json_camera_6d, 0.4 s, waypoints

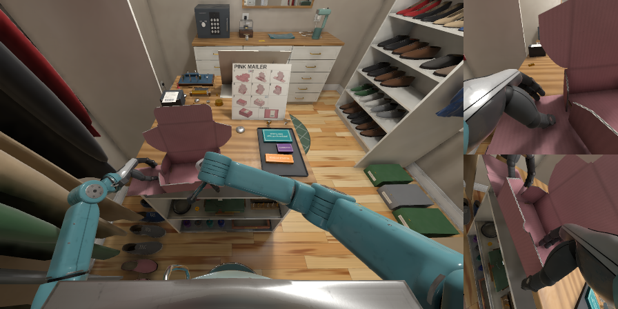R -77 94 571, 16 59 79, -55 -61 57, 82, tips 15 -1 124, 22 94 126, 4 100 125. L -320 69 636, 56 24 79, 34 80 -49, 46, tips 15 -17 125, 21 -78 126, 4 -77 126. Base. Head 0 50. Camera 553, 0 -64 -77
{"right": {"position": [-0.077, 0.094, 0.571], "rotation": [-0.819, 0.527, -0.229, -0.551, -0.608, 0.571], "gripper": 0.082, "thumb": [0.015, -0.001, 0.124], "index": [0.022, 0.094, 0.126], "middle": [0.004, 0.100, 0.125]}, "left": {"position": [-0.320, 0.069, 0.636], "rotation": [0.753, -0.543, -0.370, 0.338, 0.803, -0.490], "gripper": 0.046, "thumb": [0.015, -0.017, 0.125], "index": [0.021, -0.078, 0.126], "middle": [0.004, -0.077, 0.126]}, "base": [0.000, 0.000, 0.000], "head": [-0.001, 0.872]}

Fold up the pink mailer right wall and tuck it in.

{"right": {"position": [-0.074, 0.098, 0.569], "rotation": [-0.798, 0.551, -0.244, -0.580, -0.591, 0.561], "gripper": 0.081, "thumb": [0.015, -0.001, 0.124], "index": [0.021, 0.094, 0.126], "middle": [0.005, 0.094, 0.125]}, "left": {"position": [-0.319, 0.076, 0.644], "rotation": [0.754, -0.544, -0.369, 0.338, 0.802, -0.493], "gripper": 0.046, "thumb": [0.015, -0.016, 0.125], "index": [0.021, -0.078, 0.126], "middle": [0.004, -0.077, 0.126]}, "base": [0.000, 0.000, 0.000], "head": [-0.003, 0.872]}
